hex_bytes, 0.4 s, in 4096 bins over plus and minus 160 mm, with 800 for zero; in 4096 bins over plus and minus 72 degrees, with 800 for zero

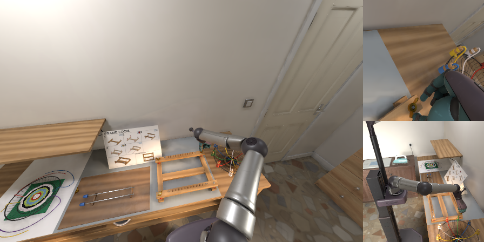R 170 782 655, -13 98 -12, 76 18 62, 12, tips 15 28 125, 15 66 125, 7 43 74, -10 41 66, -21 39 60. Base. Camera 888, 0 60 80, 100 0 0

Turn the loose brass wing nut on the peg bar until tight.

8058188A57FF7413C6DF9800800800800800800800800800800800800800800800800800800
